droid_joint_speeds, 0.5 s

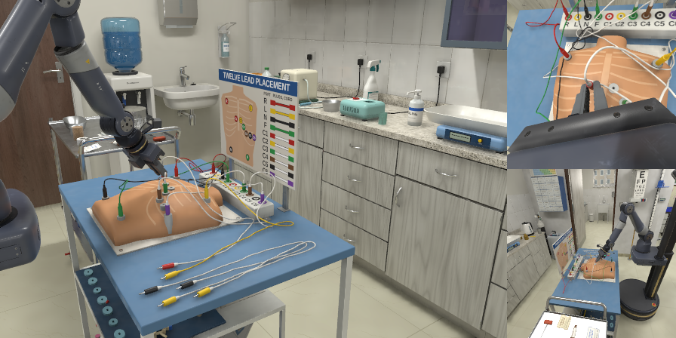R joints -22 47 104 -1 -9 1, 540 200 137, 57 24 -79, 39 -92 0, 11. Torso joints 577. Base. Camera 110 -986 563, 51 80 -32, 84 -54 -1

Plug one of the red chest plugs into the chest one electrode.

[0.00, 0.06, -0.03, 0.01, -0.02, -0.01, 1.00, 0.000, 0.000, 0.000, 0.000]
